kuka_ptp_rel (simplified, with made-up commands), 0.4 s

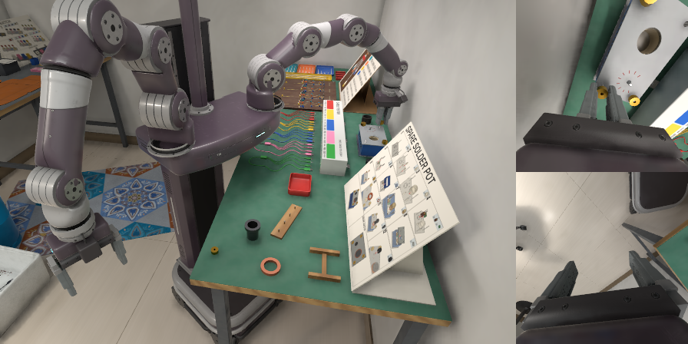R joints 60 13 38 96 0 33 -60, 239 -499 940, 0 0 -100, 0 100 0, 94. L joints 64 53 18 58 0 51 73, 291 654 891, -1 -1 -100, -68 -73 1, 20. Torso joints 722. Base. Camera 756 -555 1482, -57 58 -58, 71 70 0

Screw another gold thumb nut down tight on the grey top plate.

L: PTP_REL {A1 0.04, A2 0.67, A3 0.27, A4 -0.17, A5 0.00, A6 -0.78, A7 -0.04}
L: GRIP(0.0)
